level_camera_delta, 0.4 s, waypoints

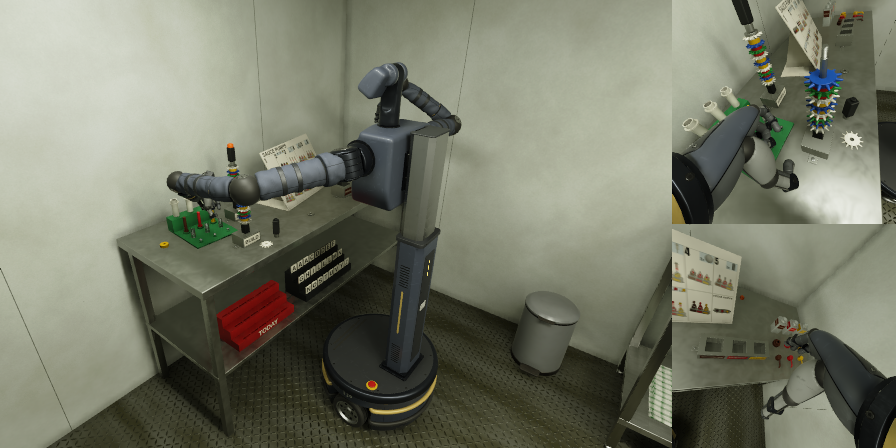R 232 430 1901, 0 100 0, -38 0 92, 96, tips 15 -12 123, 21 106 124, 4 106 125, -13 107 122, -28 104 102. L -437 663 1356, 41 91 3, 6 1 -100, 31, tips 16 -15 107, 16 -79 108, 6 -44 74, -10 -41 66, -21 -39 60. Base. Camera 1613, 1 46 89, 100 -2 0

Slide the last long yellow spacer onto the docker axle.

R500501500500500500500t500500500 L466459532500457500499t500500500i500500500m500500500r500500499l501500500 B500500500
